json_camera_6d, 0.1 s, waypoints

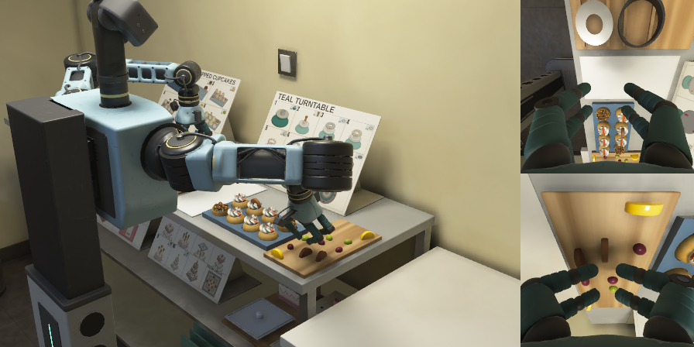R 125 164 1534, 21 82 54, -67 -28 69, 19, tips 19 -17 109, 19 17 109, -19 17 109, -19 -17 109. L -201 -74 1818, 1 93 37, 76 -25 60, 43, tips 19 30 131, 19 -30 131, -19 -30 131, -19 29 131. Base. Camera 774, -1 -93 -37
{"right": {"position": [0.125, 0.164, 1.534], "rotation": [-0.712, 0.506, -0.486, -0.669, -0.281, 0.688], "gripper": 0.019, "thumb": [0.019, -0.017, 0.109], "index": [0.019, 0.017, 0.109], "middle": [-0.019, 0.017, 0.109], "ring": [-0.019, -0.017, 0.109]}, "left": {"position": [-0.201, -0.074, 1.818], "rotation": [-0.651, -0.276, 0.707, 0.759, -0.254, 0.600], "gripper": 0.043, "thumb": [0.019, 0.030, 0.131], "index": [0.019, -0.030, 0.131], "middle": [-0.019, -0.030, 0.131], "ring": [-0.019, 0.029, 0.131]}, "base": [0.000, 0.000, 0.000]}

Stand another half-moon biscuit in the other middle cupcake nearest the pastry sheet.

{"right": {"position": [0.128, 0.172, 1.533], "rotation": [-0.725, 0.499, -0.475, -0.653, -0.280, 0.704], "gripper": 0.019, "thumb": [0.019, -0.017, 0.109], "index": [0.019, 0.017, 0.109], "middle": [-0.019, 0.017, 0.108], "ring": [-0.019, -0.017, 0.108]}, "left": {"position": [-0.202, -0.074, 1.819], "rotation": [-0.663, -0.272, 0.698, 0.749, -0.259, 0.610], "gripper": 0.043, "thumb": [0.019, 0.029, 0.130], "index": [0.019, -0.030, 0.131], "middle": [-0.019, -0.029, 0.131], "ring": [-0.019, 0.029, 0.131]}, "base": [0.001, -0.001, 0.000]}
